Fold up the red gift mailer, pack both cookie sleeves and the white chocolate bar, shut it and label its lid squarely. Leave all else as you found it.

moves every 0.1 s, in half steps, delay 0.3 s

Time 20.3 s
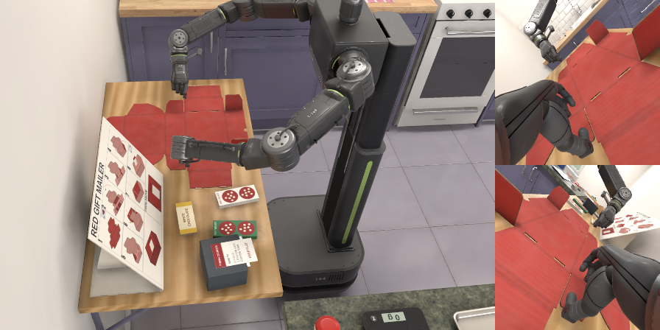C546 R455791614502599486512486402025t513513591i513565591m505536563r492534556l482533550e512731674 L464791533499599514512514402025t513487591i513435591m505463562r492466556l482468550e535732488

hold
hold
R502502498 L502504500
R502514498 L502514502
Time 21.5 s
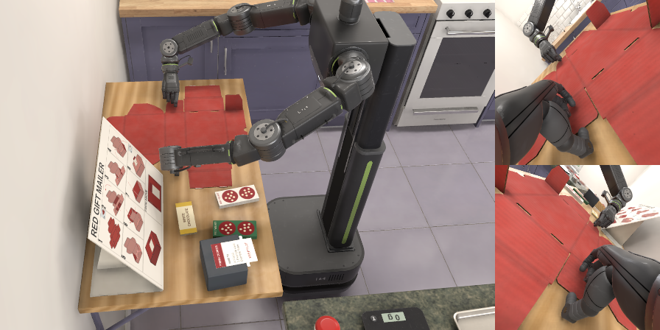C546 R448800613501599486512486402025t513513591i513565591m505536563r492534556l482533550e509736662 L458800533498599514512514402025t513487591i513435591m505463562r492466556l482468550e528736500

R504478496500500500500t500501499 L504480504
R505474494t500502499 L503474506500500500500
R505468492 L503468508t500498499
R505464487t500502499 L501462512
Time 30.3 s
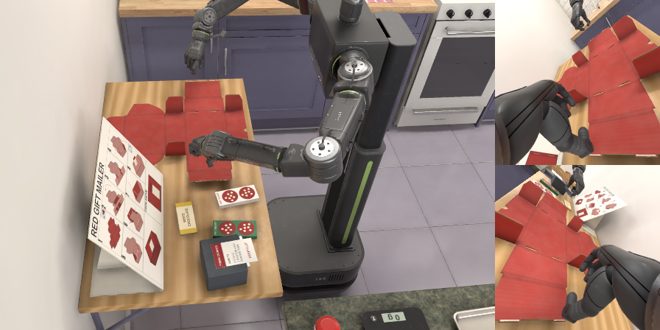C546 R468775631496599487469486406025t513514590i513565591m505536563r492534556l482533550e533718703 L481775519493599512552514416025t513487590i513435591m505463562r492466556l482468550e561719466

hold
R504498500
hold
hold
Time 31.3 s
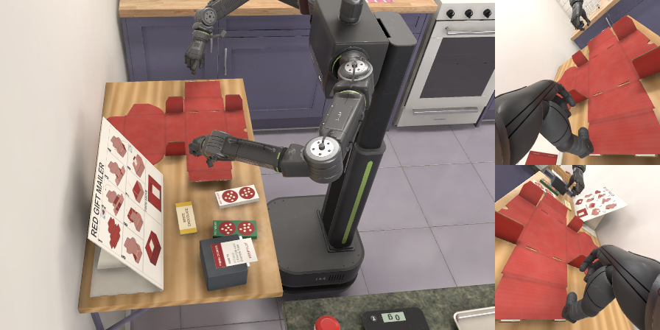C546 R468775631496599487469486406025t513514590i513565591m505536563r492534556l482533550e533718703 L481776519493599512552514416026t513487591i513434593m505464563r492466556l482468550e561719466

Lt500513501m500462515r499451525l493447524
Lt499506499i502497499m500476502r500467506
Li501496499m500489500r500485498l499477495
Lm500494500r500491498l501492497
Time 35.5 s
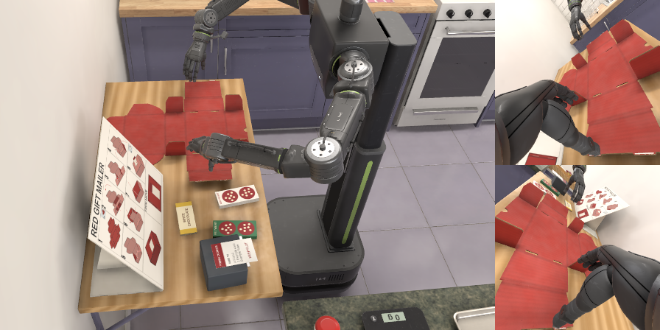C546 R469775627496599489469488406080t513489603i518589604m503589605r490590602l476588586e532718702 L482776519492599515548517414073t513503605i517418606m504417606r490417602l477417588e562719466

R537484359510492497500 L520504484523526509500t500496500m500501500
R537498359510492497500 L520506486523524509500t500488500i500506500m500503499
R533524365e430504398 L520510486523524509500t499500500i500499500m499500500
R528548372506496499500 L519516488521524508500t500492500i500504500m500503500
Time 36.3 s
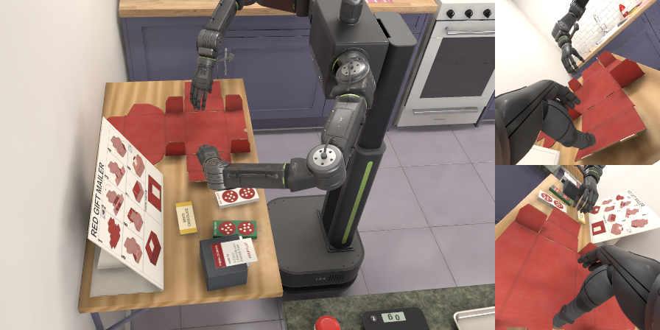C546 R479775586500600500476500403080t513489603i518589604m503589605r490590602l476588586e511714679 L487778514491591540523541412051t513491605i517428606m503426605r490425602l477423591e564725466

R507608477498500502500e498556460 L507550507
R503586492e503546474 L505546511
R502556500e502530482 L503534508
hold
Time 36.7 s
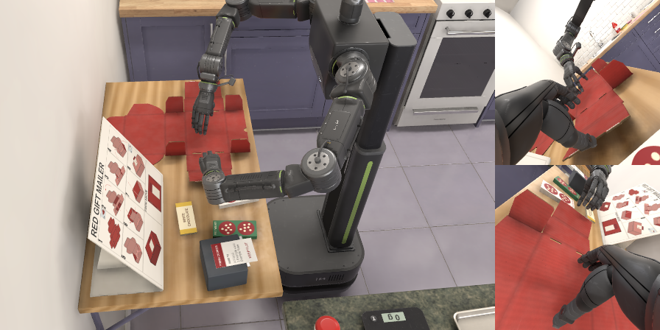C546 R480791574501600500477500403080t513489603i518589604m503589605r490590602l476588586e506722666 L489784514492587549514549414057t513495605i517426606m503426606r490425602l477423591e562731468

hold
Rm500501502
hold
Rt501502501
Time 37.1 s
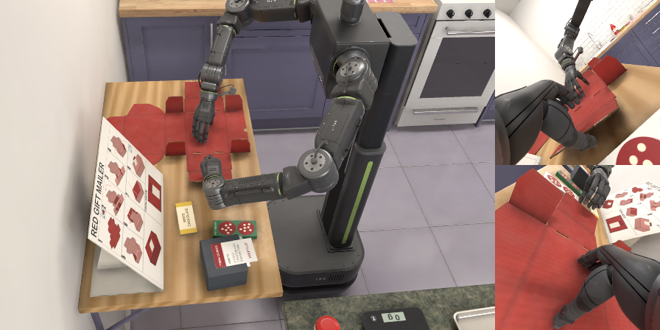C546 R481797573499600498476498403080t512489603i518589604m503589604r490590602l476588586e507727663 L490789515493587550513550414057t513495605i517426606m503426605r490425602l477423591e560734470

Rm500503503
hold
L496500500
hold
Rm500504501
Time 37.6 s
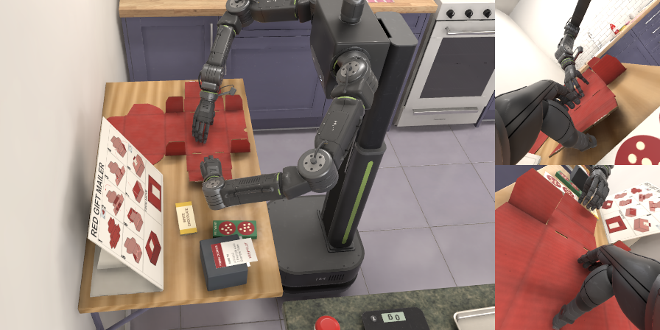C546 R481797573499600497476497403080t512488603i518589604m503588604r490590602l476588586e507728663 L490790515493587549513550414057t513495605i517426606m503426605r490425602l477423591e560734471

hold
Rt501502501 L498500500
hold
hold
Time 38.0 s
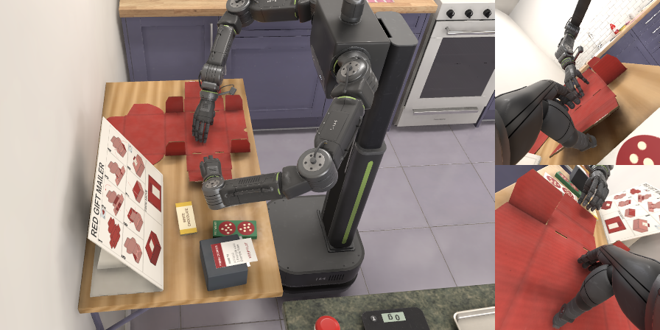C546 R481797573498600496476496403080t513489603i518589604m504588605r490590602l476588586e507728663 L489790515493587549513550414057t513495605i517426606m503426605r490425602l477423591e559735471

Rm500505501 L498498522
L495494544
L493490562e501514506
L493486568e501518508
Rm499506501 L493488566
L494494560
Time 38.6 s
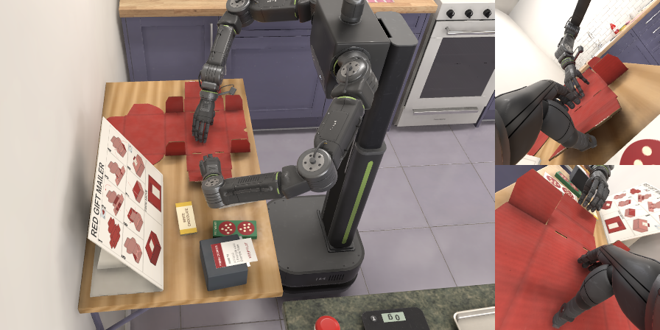C546 R481797573498600497476496403080t513489603i518589604m504589605r490590602l476588586e507728663 L489790517493587549513550414057t513495605i517426606m503426605r490425602l477423591e559735471

Rm499506500 L493506550
Rt500502501 L494516538
L495524526
Rm499506500 L496524518t500498500
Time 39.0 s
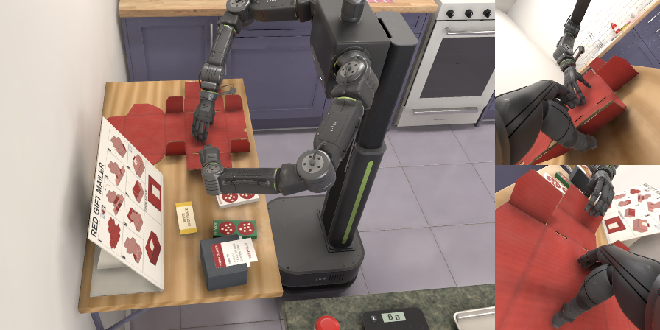C546 R481797573498600496476496403080t513489603i518589604m504589606r490590602l476588586e507728663 L488788527493587549513550414058t513496605i517426606m503426605r490425602l477423591e559737472

L499512514
Rm499507500 L499496512t500496500
L499480512
L497468514t500493500
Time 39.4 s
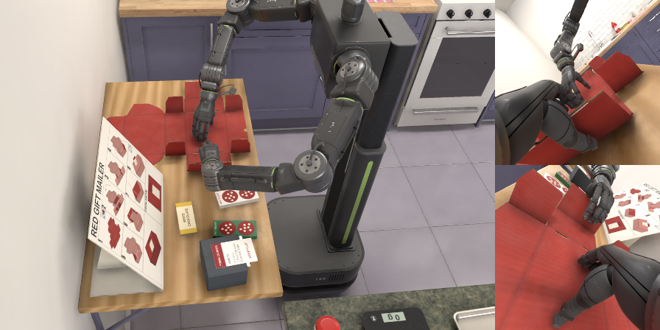C546 R481797573498600497476496403080t513490603i518589604m504589605r490590602l476588586e507728663 L487790532493587549513550414060t513498605i517426606m503426605r490425602l477423591e557739474

L496458520
L495452526502500502500t500490500
Rm499508499 L495450532
L496450538t500489500e495480493
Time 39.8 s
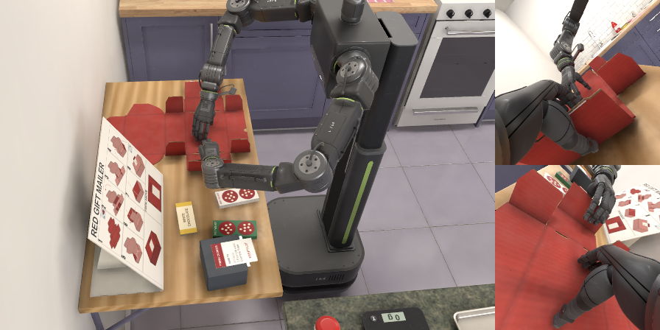C546 R481797573498600497476496403080t512489603i518589604m503589605r490590602l476588586e507728663 L487789534493587549513549414062t512501604i517426606m503426605r490425602l477423591e557739474

L495452544502500500500t500489500e488480497
Rm499509500 L495456550t500489500
L492460551
Rt501502501m500509500 L493466548
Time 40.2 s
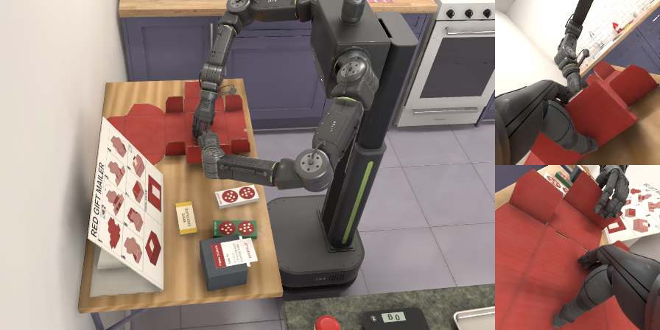C546 R481797573498600497476496403080t512489603i518589604m503589605r490590602l476588586e507728663 L487781537492587549513549414060t513498604i517426606m503426605r490425602l477423591e557736473

L497468512
L501464472500500500500t501498501
L503456452492500499500t501499501
Rt501501500 L505450454482500496500t500501501
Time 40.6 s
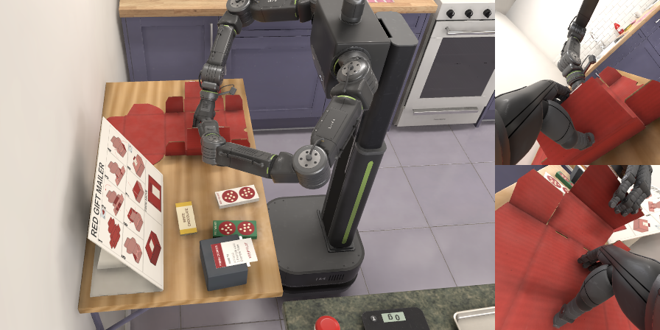C546 R481797573498600497476497403080t512490603i518589604m503589605r490590602l476588586e507728663 L486774544492587549513549414052t512491604i517426606m503426605r490425602l477423591e555734473

L504448466474500495500t500502500
Rm499502500 L503448476470500495500t500503500
Rm499499501 L502462484
Rm499497501 L501476492486500499500t500502500
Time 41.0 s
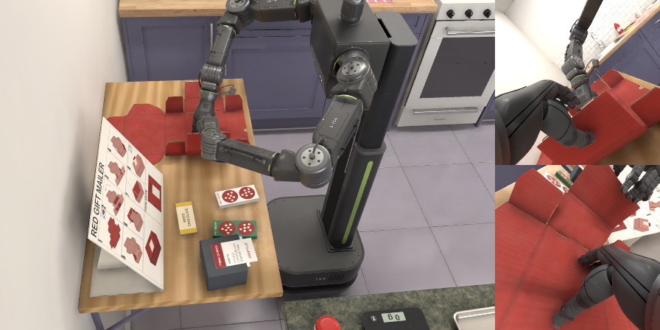C546 R481797573499600497476497403080t513489603i518589604m503595605r490590602l476588586e507728663 L486768540492588546513547413052t513490605i517426606m503426605r490425602l477423591e556730471

R504518504m500495502 L500490496t500502500
Rt502503501m500493502
Rt503504501m500492502
Rm500490502
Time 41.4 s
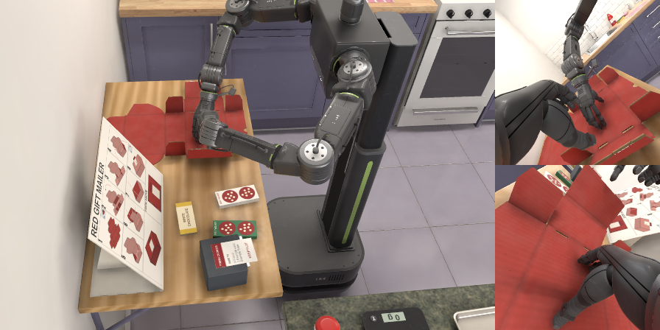C546 R481798573499600498477498403080t513489602i518589604m503598604r490590602l476588586e506728663 L487762537494594535514535407055t513493605i517426606m503426605r490425602l477423591e556724469

Rt502506502m500489503
Rt502507502m500488503
Rt502508502m500486503 L502500502
Rt502509503m501485504 L502500504
Rt502510503m501484504
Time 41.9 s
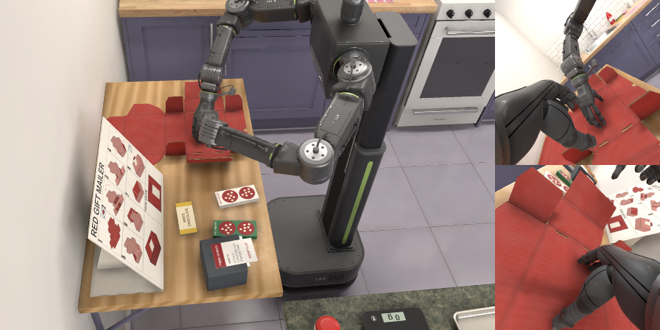C546 R481798573499600498477498403080t513487602i518589604m503597603r490590602l476588586e506728662 L487762536494594534514534407056t513495605i517426606m503426605r490425602l477423591e556724469

Rt502511503m501482504
Rt502512504m501481504
Rt502513504m501480504
Rt502514504m501479504
Rm501478503
Rm501476503 L485506506494500497500t500496500i500504500m500506500r500505500l500505501e479494510
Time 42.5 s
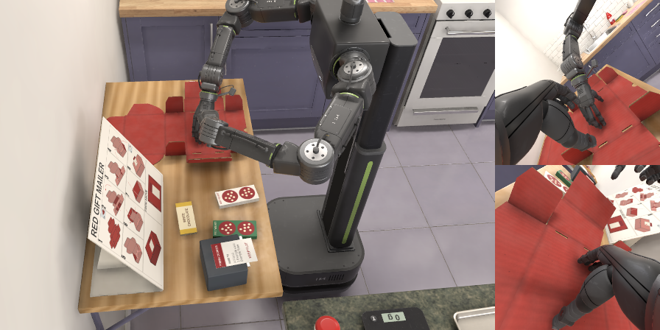C546 R481798573499600498477498403080t513488603i518589604m503596604r490590602l477588586e506728662 L487762536494594534514534407056t513495605i517426606m503426605r490425602l477423591e556724469

Rt502514503m501476502 L456514515482500496500t500490500i500510500m500511500r500511500l500511501e449490527
Rm501477502 L425524524468500495500t500496500i500501500m500501500r500506500l500505500e416486549
Rm501478502 L400532532458500494500t501485498i500507499m500503499r500505500l500504499e392486573
Rm501479502 L386538536452500493500t500499500i500503500m500504500r500503500e379480594
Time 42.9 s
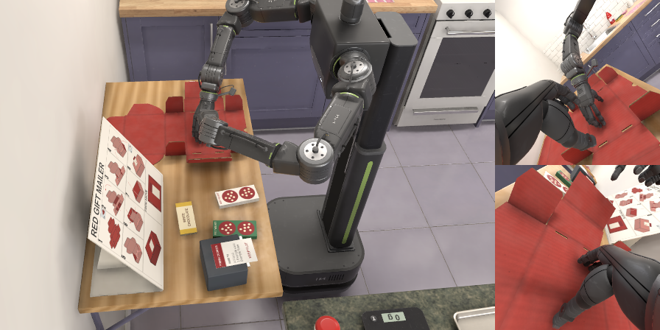C546 R481797573499600498477497403080t513489603i518589604m503593604r490590602l476588586e506728663 L486762537495594533514533407052t513493605i517428606m503429606r490428602l477427592e556724469

Rm501481502 L381540540449500492500t500498500i500505500m500505500l500503500
L388552536450498495500t500494499i500504500m500502500
Rm500484502 L404572532456498495500t499500500i500501500m500501500
Rt501510502m500485502 L429586523468498499500t500501500
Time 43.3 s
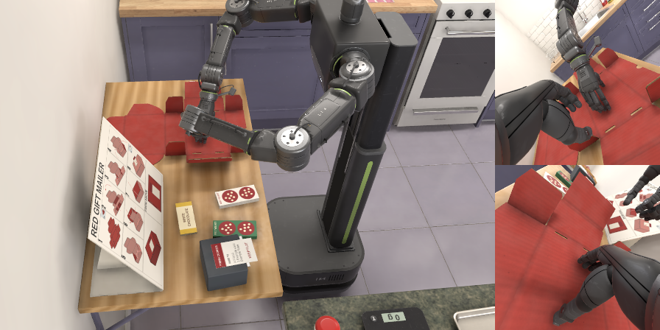C546 R481797572499600498477497403080t513492604i518589604m504587605r490590602l476588586e506727663 L472767540499599514514514402036t513484604i517435605m503435605r490435602l477433591e542722478

Rt501509502m500486503 L458588514480500500500
Rm500487503 L479574506490500501500t500502500
hold
Rt500507502m500488503
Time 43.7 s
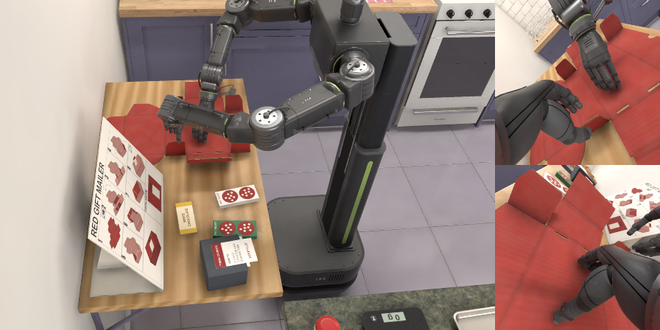C546 R481797573499600498477497403080t514493604i518589604m504586605r490590602l476588586e506727663 L458778544502600493515492401034t513483604i517437606m503436605r490436602l477434592e526721496

hold
Rt500506501m499489502 L500504500
Rt500505501m499490502
Rt500504501m499491502
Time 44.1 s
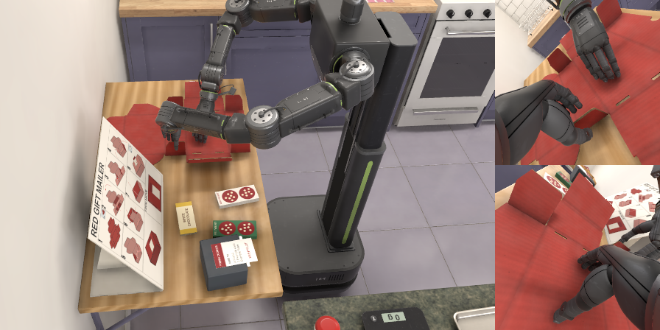C546 R481797573498600497477497403080t513493604i518589604m504586606r490590602l476588586e507727663 L456785545502599490515489402035t513485604i517437606m503437605r490436602l477435592e524725501

Rt500504501
Rt500503501m500492502
Rt500503500m499493502 L498502498
Rt500502500m499494502
Rt500502500
Rt500501500m499495501
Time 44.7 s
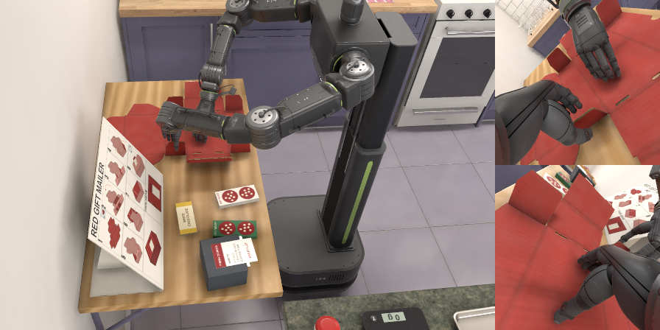C546 R481797573498600497477496403080t513493604i518589604m504586606r490590602l477588586e507728663 L456785545502599490515489402035t513485604i517437606m503437605r490436602l477435592e524725501

Rm499496501
Rt501501500
Rm500497502
Rm499498502
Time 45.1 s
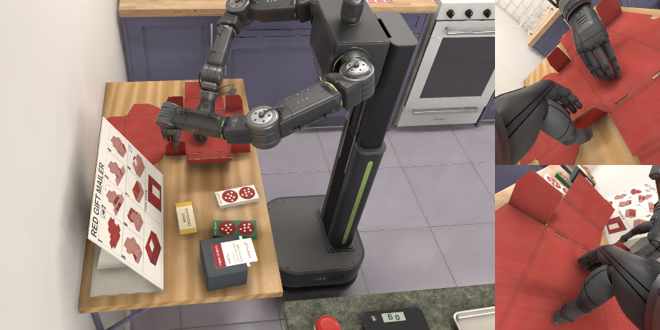C546 R481797573499600497477497403080t513492604i518589604m503586606r490590602l476588586e507728663 L456785544502599490515489402035t513485604i517437606m503437605r490436602l477435592e524725501

Rt501501500m499499502
Lt500495500i500506500m500505500r500505500l500505500
Rm499499502
Rm499500502 Li500506500m500505500r500505500l500505500
Rt501501500 Lt500496500i500506500m500505500r500506500l500505500
Rm499501501 Lt500496500i500506500m500505500r500506500l500505500
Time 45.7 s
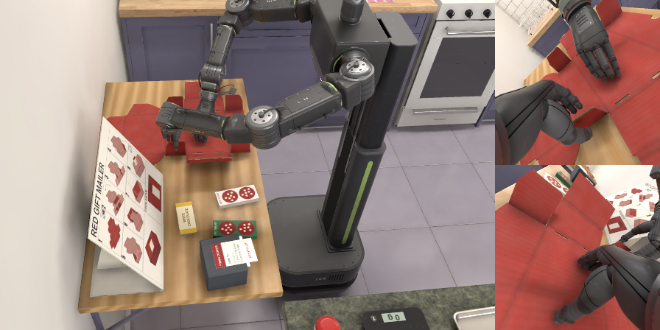C546 R481797573499600497477497403080t513493603i518589604m504587605r490590602l477588586e506727663 L456785544502599490515489402031t513483604i517440606m503439605r490438602l477437592e524725501

Lt500496500i500506500m500505500r500506500l500505500
Rt501501500m499502501 Lt500496500i500506500m500505500r500506500l500505500
Lt500496500i500506500m500505500r500506500l500505500
Lt500496500i500506500m500506500r500506500l500505500
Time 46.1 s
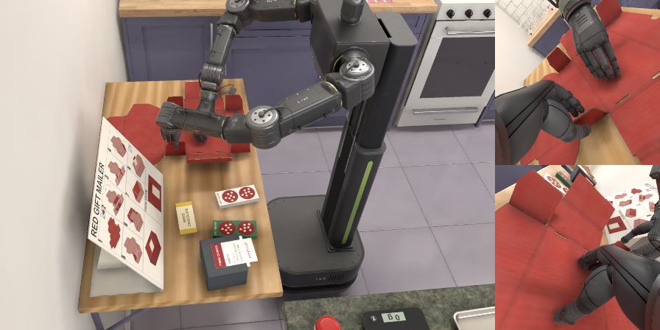C546 R481797573499600497477497403080t513493603i518589604m504587606r490590602l477588586e507727663 L456785544502599490515489402019t513478604i517447606m504445605r490445602l477443592e524725501

Rm499503501 Lt500495500i500507500m500506500r500506500l500505500
Lt500495500m500506500r500506500l500505500
Rt502501501 Lt500495500m500506499l500506500
Rm499504501
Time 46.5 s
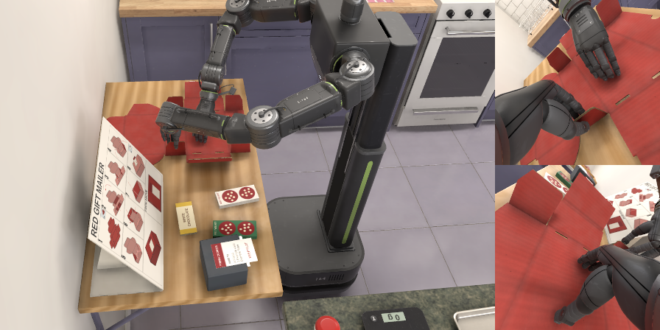C546 R481797573499600497477497403080t513493603i518589604m504588605r490590602l476588586e506727663 L456785544502599490515489402008t513473605i517454606m504452606r490453603l477449592e524725501

Lt500493498i500504499m500501499r500505499l500507500
Rt502501500m498505500 Lt501487495i499508497m500502499
Lt502481492i499510496m500503498r501504498
Rm498506500 L500500500r501504498
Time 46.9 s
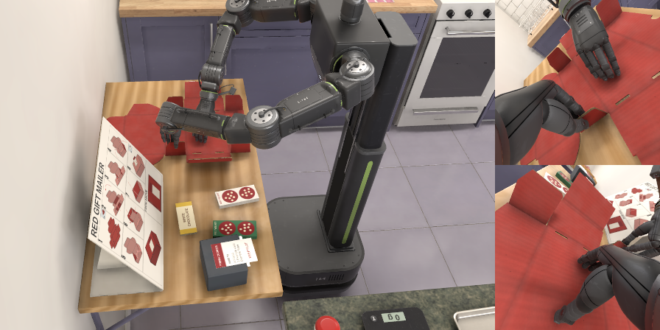C546 R481797573499600498477497403080t513493603i518589604m504588606r490590602l476588586e506727663 L456785544502599490515489402001t513471605i518457606m503457605r489457603l476456592e524725501

L498498502t502481493i499510496m500505498
L502496502499500506500
Rm498506500 L510494503498500518500
L520490502497500530500m501504498e533484439
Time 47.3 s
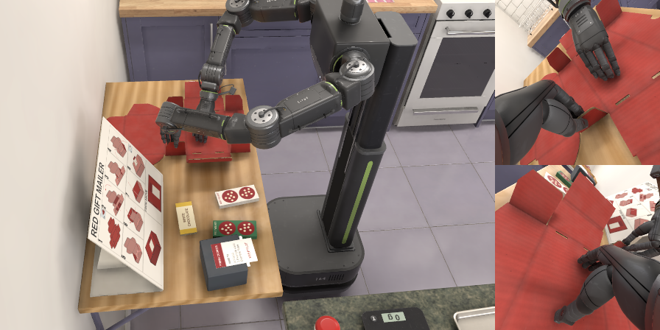C546 R481797573499600498477498403080t513493603i518589604m504588605r490590602l476588586e506727663 L456785545502599490515489402000t513469604i517458605m503457605r489458603l476460592e524726501

Rm498507500 L530488503496500538500
L536488504495500544500
L542490504495500548500
Rm498508500 L546492505497500544500
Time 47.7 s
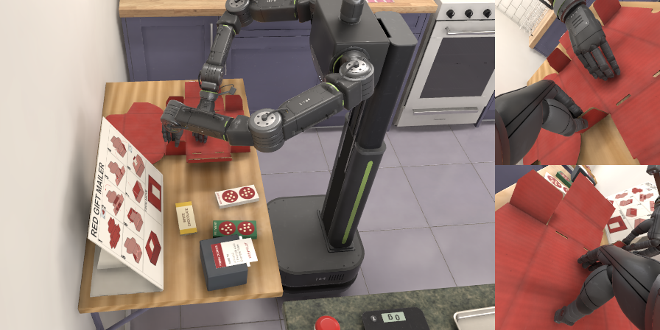C546 R481797573499600498477498403080t513493603i518589604m504588605r490590602l476588586e506727663 L457785545492599488516489402000t512469605i515459605m503457605r489458603l476460592e526725498

L550494507499500532500
Rm498506500 L551498508
Rm498504500 L553504508
Rm498502500 L554512506500500502500
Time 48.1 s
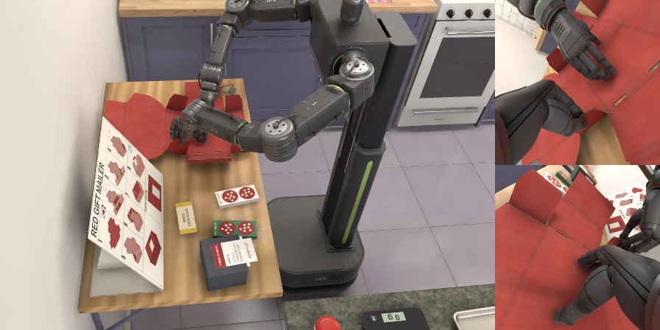C546 R481797573499600498477498403080t514493603i518589604m503591605r490590602l476588586e506727663 L462783545469594485518491402000t512469605i515459605m504457605r489458603l476460592e533722486

Rm498501500 L554520506
Rm499500501 L552526504
Rm499499501 L548534505t506481492m500502499
L542540502e513512491
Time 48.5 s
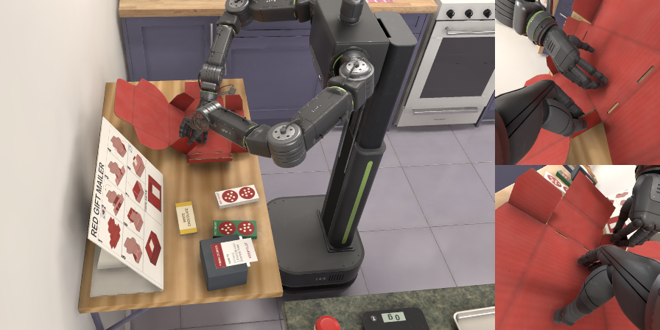C546 R481797573499600498477498403080t514493603i518589604m503594605r490590602l476588586e506727663 L469784547463592485519492402000t510470605i515459605m504458605r489458603l476460592e538722481

Rm499498501 L536546502t508480492i501508497l501502499e511516495
Rm500497501 L528542501e506514499
Rm500496501 L518534500t508480492m500501500l499502499
Rm500495502 L504516496
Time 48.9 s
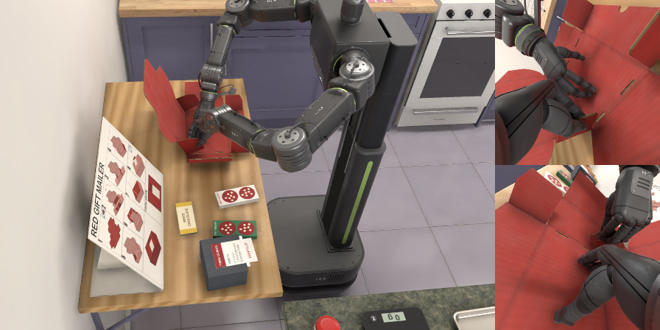C546 R481797573499600499477498403080t513493603i518589604m502594605r490590602l476588586e506727662 L476787548463592485518492402000t509470604i515460605m503458604r489458603l476459592e542723479

L492498495
Rm501494502 L481482494t508480492i500507497l497501500
Rm501493502 L471472493
L469470493
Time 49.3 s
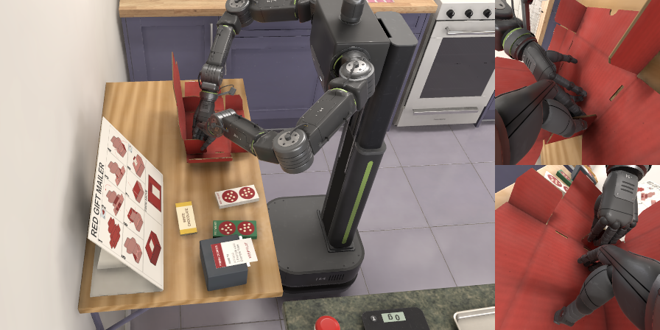C546 R481797573499600499477499403080t513492603i518589604m502593604r490590602l476588586e506727662 L478791548463592485518492402000t511470604i517460605m503458605r489458603l477459592e542725478

Rm501492502
L486488497
Rm501491503
Rt501502500 Li500506498r501505498l500503499
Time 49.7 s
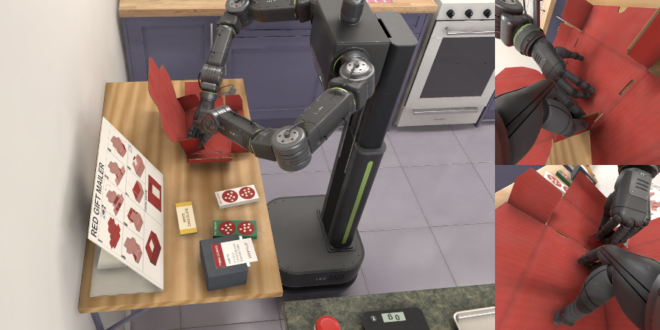C546 R481797573499600498477498403080t513492603i518589604m503593604r490590602l476588586e506727662 L475787547464592485518491402000t512470605i517460605m503457605r489458603l475458592e541723479

Rm501490503
L500500500
Rm500489503 Lt505484494i499505498r501504498l501502499
Rm500488503 L498496500t502494498i499502499m500501499r500502499l500501500
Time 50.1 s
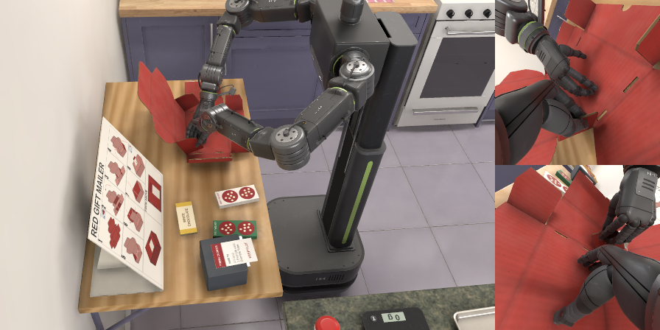C546 R480797573499600498477498403080t514492603i518589604m503593605r490590602l476588586e506727662 L474786547464592485518491402000t513470605i518460605m503457605r489457603l475458592e541722479

L494492497t500501500i500499500m500499500r500499500l500499500
Rm501487503 L490488497t500501500l499498500
Rm501487502 L492488497t500501500i500497501m500497500r500498500l500497500
Rm501486502 L520492502502500498500t501501499i500496501m500497500r500497500l500497500
Rt500503501 L558496506503498494500t501503499i500492501m500493500r500493500l501494500
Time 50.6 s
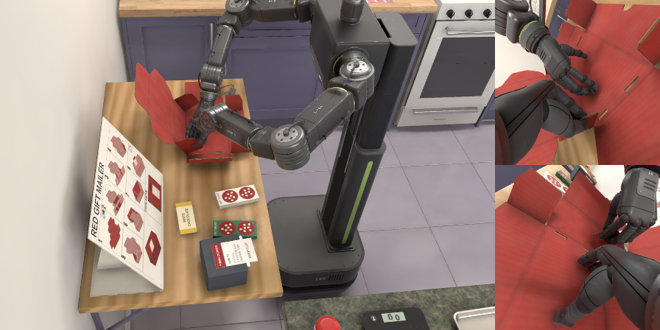C546 R481797573499600498477498403080t514492602i518589604m503592605r490590602l476588586e506727662 L473785547464592485518491402001t512472605i518460605m503457605r489457603l475458592e540722479

Rm501486502 L595500510505498490500t501509499i501482500m500489500r500488499l501485500
Rm501485502 L621502513505498488500t500514500i500480501m500486500r501484499l501482500e550496461
L635504514505498487500t500511500i500482499m500488500r501489499l500488500
L639504517505498487500t500504500i500490499m500491500r500491500l501491499
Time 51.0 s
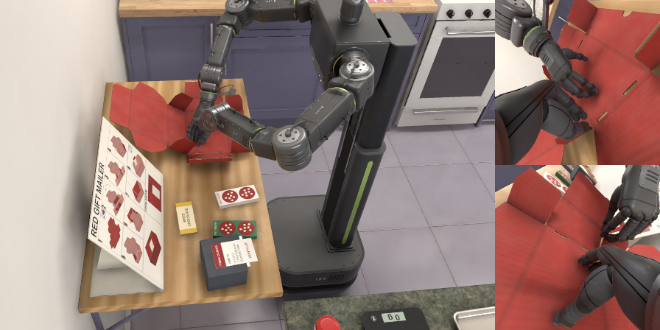C546 R480797573499600498477498403080t514491602i518589604m503592605r490590602l476588586e506727662 L477784547465593486519492402008t513475604i517457606m503452605r489452603l476453592e542721478

Rm501485503 L627504516505498487500r500496500
L609504514505498488500m500498500
Rm501484503 L573502510l500499500
L542502506503500494500
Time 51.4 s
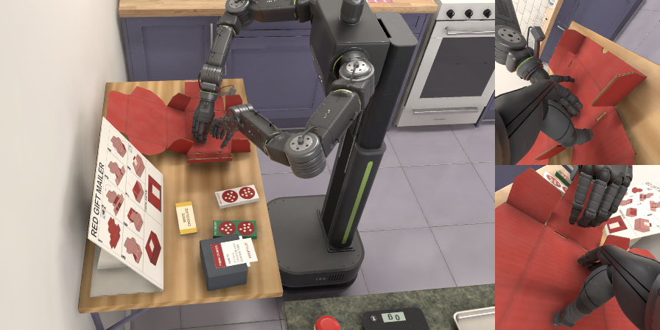C546 R480797572499600498476498403080t513490603i518589604m503591605r490590602l476588586e506727662 L497784549471595488520494402036t513486604i518437605m503438605r489438602l477436592e550721472

hold
Rm501483502
hold
hold
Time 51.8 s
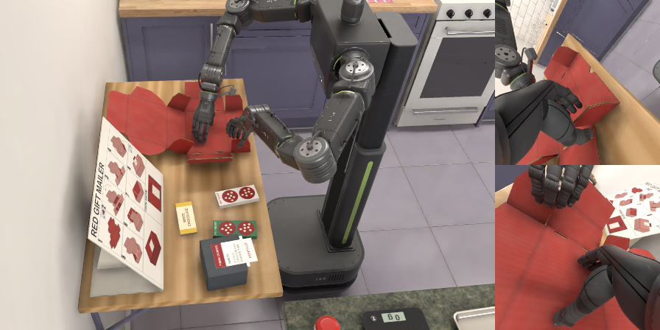C546 R481797572499600498476497403080t513491603i518589604m503591605r490590602l476588586e506727662 L508785550475596490520495402036t513485604i518437605m503437605r490436602l477434592e556722469

Rm502482502
hold
L502500504
hold
Rm501481502
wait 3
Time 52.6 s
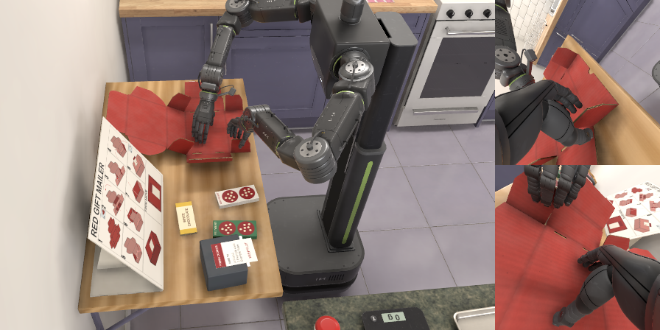C546 R480797572499600498476497403080t514490603i518589604m503591605r490590602l476588586e506727662 L509785550476596490520495402036t513485604i518437605m503437605r490436602l477434592e556722469

Lt500497500i500502500m500503500r500503500l500502500
Rm502480502 Lt500495500i500505500m500505500r500505500l500504500
Lr500505500l500504500
Lt500496500i500505500m500505500r500505500l500504500
Lt500497500i500505500m500505500r500505500l500505500
Rt499504500m501479502 Lt500497500m500505500r500505500
Lt500497500i500505500m500505500r500506500l500505500
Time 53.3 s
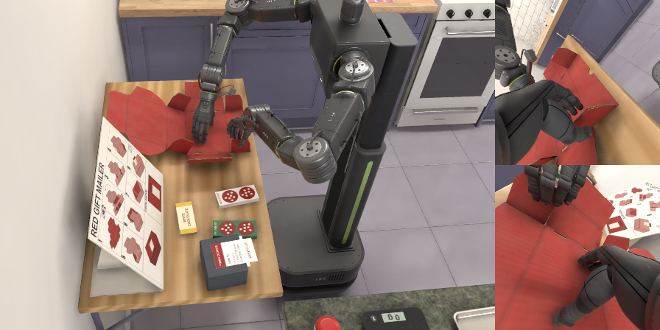C546 R480797572499600498476497403080t514490603i518589604m503591605r490590602l476588586e506727662 L509785550476596490520495402027t513481604i518441605m503441605r490441602l477438592e556722469

Lt500497500i500505500m500505500r500505500l500505500
Rt499504501 Lt500496500i500505500m500505500r500506500l500505500
Li500505500m500505500r500506500l500506500
Rm502481502 Lt499496500i500505500m500505500r500506500l500506500
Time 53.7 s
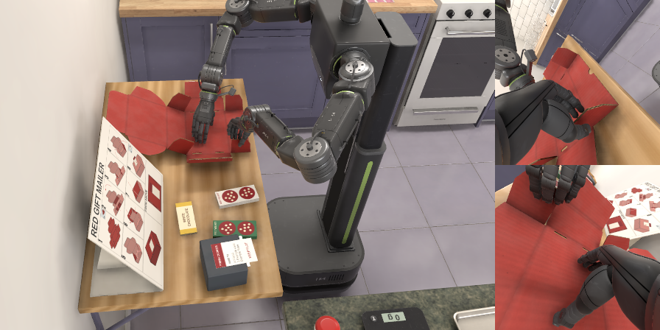C546 R480797572499600497476497403080t513490602i518589604m503590605r490590602l477588586e506727662 L509785550476596490520495402018t513478604i518446605m503447605r490448602l477444592e556722469

Lt499496500i500505500m500505500r500506500l500506500
Rm502486503 Lt500496500i500505500m500505500l500506500
Rm502488503 Lt500496500i500505500m500504500l500505500
Rm502489503
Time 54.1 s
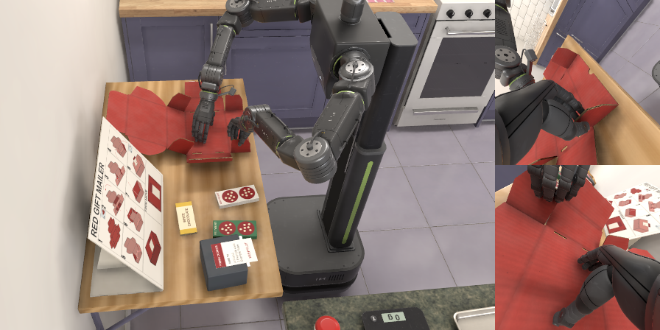C546 R480797572498600497476497403080t514491602i518589604m503584605r490590602l476588586e507728663 L509785550476596490520495402008t513473604i518453605m503453605r489455603l477451592e556722469

Rm501491502 Lt501494498i499503498m500501499r500504499l500505500
Rm501492502 Lt502487496i499505497m500503498
Rm501493502 Lt502482493i499507496m501504497r501504498
Rm501494502 L500498502t502483493r501504498
